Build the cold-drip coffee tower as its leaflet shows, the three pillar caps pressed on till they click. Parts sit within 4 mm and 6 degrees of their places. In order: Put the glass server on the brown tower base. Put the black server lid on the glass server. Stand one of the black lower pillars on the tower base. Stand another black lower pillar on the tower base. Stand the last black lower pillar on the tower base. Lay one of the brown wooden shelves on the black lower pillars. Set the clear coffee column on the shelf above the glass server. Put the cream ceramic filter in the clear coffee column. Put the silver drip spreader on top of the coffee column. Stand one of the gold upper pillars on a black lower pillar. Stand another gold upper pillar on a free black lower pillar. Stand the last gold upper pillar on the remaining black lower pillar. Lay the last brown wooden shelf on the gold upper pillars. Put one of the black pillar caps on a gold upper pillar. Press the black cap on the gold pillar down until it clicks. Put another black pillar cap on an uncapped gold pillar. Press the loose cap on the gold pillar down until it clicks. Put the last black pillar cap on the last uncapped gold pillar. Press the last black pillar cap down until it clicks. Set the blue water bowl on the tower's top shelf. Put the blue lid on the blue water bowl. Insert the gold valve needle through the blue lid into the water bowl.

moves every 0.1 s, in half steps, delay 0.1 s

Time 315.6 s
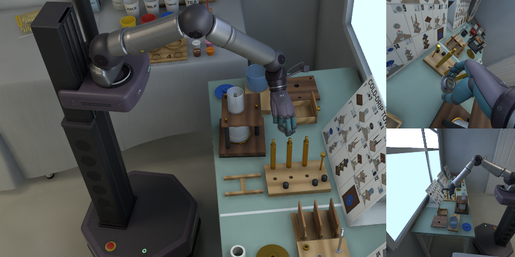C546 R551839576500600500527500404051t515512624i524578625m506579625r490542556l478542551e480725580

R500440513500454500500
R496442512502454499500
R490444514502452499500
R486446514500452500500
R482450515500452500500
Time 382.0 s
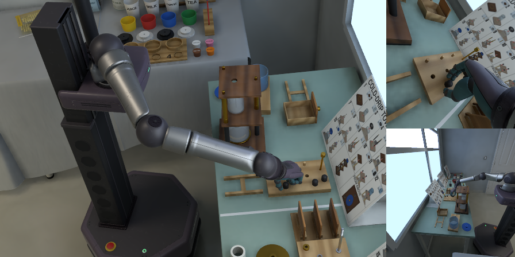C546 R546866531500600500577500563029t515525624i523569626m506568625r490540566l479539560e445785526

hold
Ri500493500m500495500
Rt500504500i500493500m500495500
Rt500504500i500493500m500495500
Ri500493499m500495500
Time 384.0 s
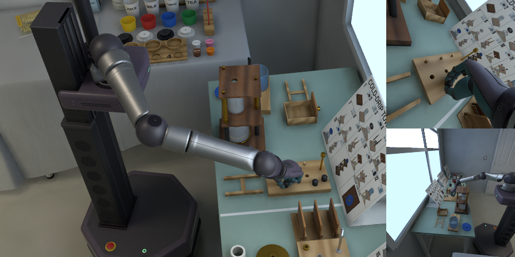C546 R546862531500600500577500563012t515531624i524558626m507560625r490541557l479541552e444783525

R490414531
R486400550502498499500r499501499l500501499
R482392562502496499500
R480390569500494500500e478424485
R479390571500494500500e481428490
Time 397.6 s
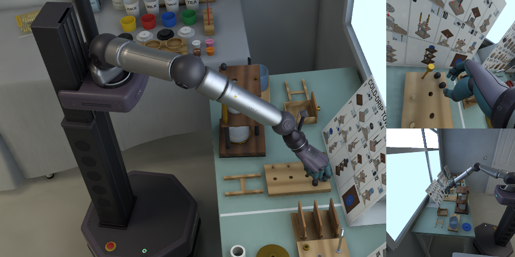C546 R571856532500600500586500449029t515525624i523569625m506569625r490540566l478539560e475751550

R498500501
hold
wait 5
R500512500
R502526499
R500536500
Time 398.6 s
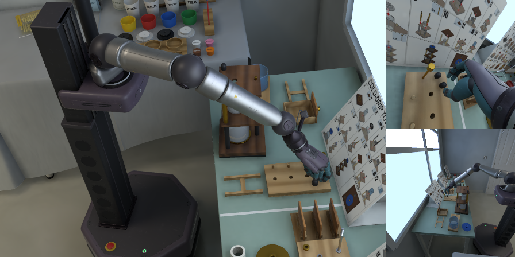C546 R571858532500600500586500449029t515525624i523569625m506569625r490540566l478539560e476753551

R500536500
R498532501
R498526501
R496518501
hold
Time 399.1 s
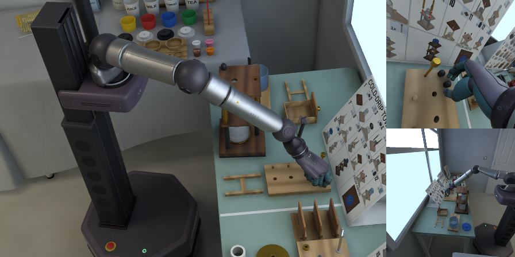C546 R571865532500600500586500449029t515525624i523569625m506569625r490540566l478539560e477758552

R498500501
Rt500505500i500496500m500496500
hold
Rt500505500i500496500m500496500
Rt500504500i500496500m500495500
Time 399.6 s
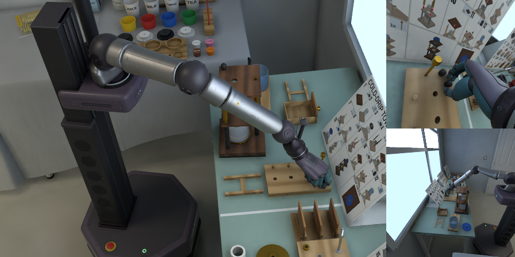C546 R571866532500600500586500449022t515529624i523566625m506565625r490540566l478539560e477758552

Rt500504500i500496500
Rt500504500i500496500m500495500
Rt500502500i500496500m500495500
Ri501500500m500499500
Rt500507498i500499499m500499499r500500499l501500499
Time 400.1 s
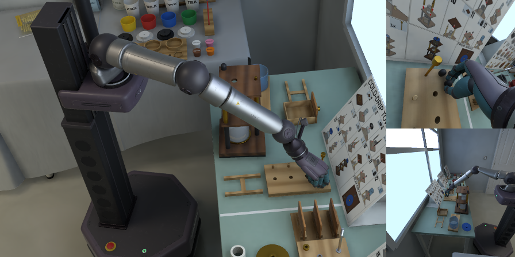C546 R571866532500600500586500449014t515531625i524561625m506560626r490540566l478539560e477758552

Rt500511497i499498499m500498498r500500497l501500497
Rt500509497i499497499m500497498
Ri499495499m500495498r500500497l501500497
Rr500500497l501501497
hold
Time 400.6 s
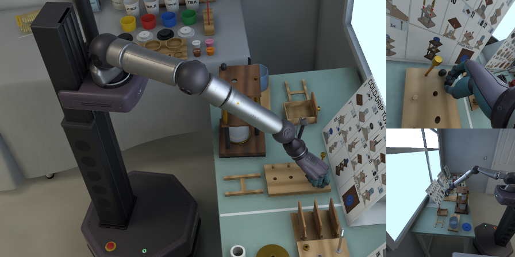C546 R571866532500600500586500449012t515534624i524562625m506561625r490540563l479539557e477758552

Rr500500497l500500498
Ri500497499r500501497l500500498
hold
R498490501
R498474501r500501498l500501499
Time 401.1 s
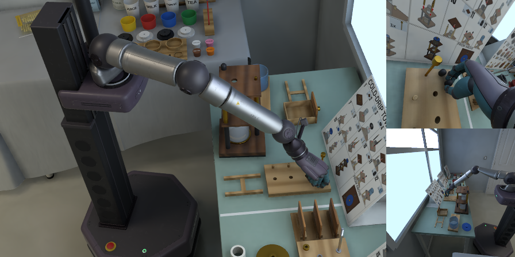C546 R571865532500600500586500449012t515534624i524561625m507561625r490540558l479540553e477758552

R492452503500498500500
R482432504500494500500
R462418511500486500500r499501499l500501499e463418475
R438408518500478500500e446400466
R421404524500470500500
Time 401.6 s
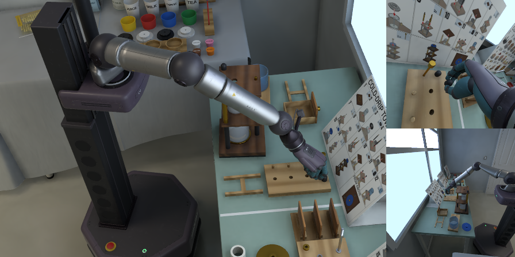C546 R566852534500600500589500455012t515534624i524561625m507561625r490542556l478541551e472743549

R412402527500466500500r500502499
R408400528500464500500
R408400528501464502500
R406400529501464502500
R407400531503464501500e370456440
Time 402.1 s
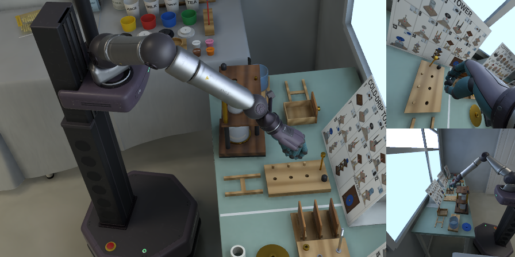C546 R547831539500600499598500478012t515534624i524561625m507561625r490543556l478541551e452722541

R409402537502462499500e367468443
R408404541502462499500e367480447
R411406548500462500500e373486458
R412410557501462502500
R413414567501462502500
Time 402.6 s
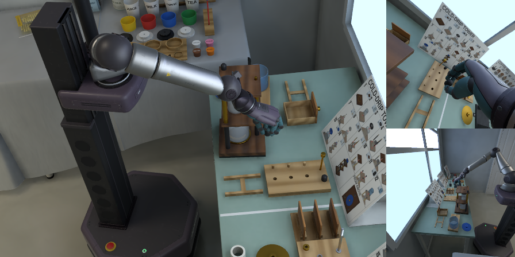C546 R528811548500600499600500505012t515534624i524561625m507561625r490543556l478541551e425715532

R414420575503464501500
R417424583503464501500
R419428588503464501500e418502491
R423432589502464499500e427508492
R424436586502466499500e434510494
